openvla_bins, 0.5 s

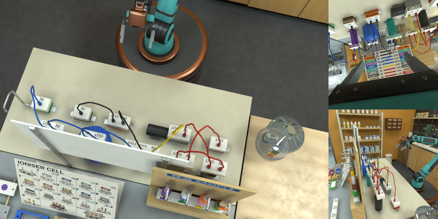R -116 -275 1520, -18 97 13, 98 19 -3, 110. Base. Camera 2494, 5 -33 -94

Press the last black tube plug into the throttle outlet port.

134 115 120 122 127 132 255 128 128 128
